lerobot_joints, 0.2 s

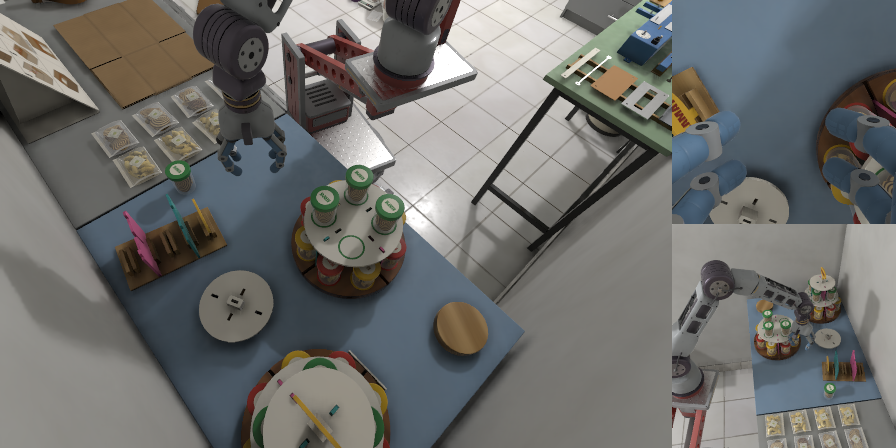R joints 67 30 98 0 52 -138, 508 -524 980, 1 0 -100, 32 95 0, 54, tips 18 -35 146, 18 35 146, -18 34 146, -18 -35 146. Torso joints 399. Base. Camera 971 -628 1543, -41 28 -87, 47 88 7
{"j1.pos": 67.1, "j2.pos": 29.5, "j3.pos": 97.9, "j4.pos": 0.3, "j5.pos": 52.2, "j6.pos": -138.5, "grip.pos": 43, "thumb_x.pos": 18.4, "thumb_y.pos": -35.2, "thumb_z.pos": 146.3, "index_x.pos": 18.4, "index_y.pos": 34.6, "index_z.pos": 146.2, "middle_x.pos": -18.4, "middle_y.pos": 34.4, "middle_z.pos": 146.4, "ring_x.pos": -18.4, "ring_y.pos": -34.6, "ring_z.pos": 146.3, "t1.pos": 398.6, "forward.pos": 0.0, "left.pos": 0.0, "turn_left.pos": 0.0}

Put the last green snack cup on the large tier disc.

{"j1.pos": 72.1, "j2.pos": 32.8, "j3.pos": 94.0, "j4.pos": 0.0, "j5.pos": 52.6, "j6.pos": -143.3, "grip.pos": 43, "thumb_x.pos": 18.5, "thumb_y.pos": -35.4, "thumb_z.pos": 146.3, "index_x.pos": 18.4, "index_y.pos": 35.1, "index_z.pos": 146.2, "middle_x.pos": -18.4, "middle_y.pos": 34.7, "middle_z.pos": 146.4, "ring_x.pos": -18.4, "ring_y.pos": -34.6, "ring_z.pos": 146.4, "t1.pos": 398.6, "forward.pos": -0.1, "left.pos": 0.1, "turn_left.pos": 0.0}
